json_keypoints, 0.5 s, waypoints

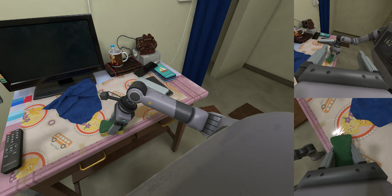R 475 -81 25, 22 51 -83, 92 -40 0, 49. L 397 121 302, 5 -98 -19, -100 -6 2, 94. Camera 129 -43 470, 63 -39 -67, -52 -85 0
{"right": {"points": [447.6, -142.5, 124.1, 443.0, -67.6, 24.3, 506.2, -95.0, 24.7]}, "left": {"points": [391.2, 238.6, 324.8, 340.5, 117.7, 303.3, 454.3, 124.1, 301.2]}}

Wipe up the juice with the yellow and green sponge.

{"right": {"points": [444.9, -163.4, 121.2, 466.5, -91.6, 21.6, 515.5, -137.5, 21.8]}, "left": {"points": [391.3, 238.4, 324.8, 340.6, 117.5, 303.3, 454.4, 123.9, 301.2]}}
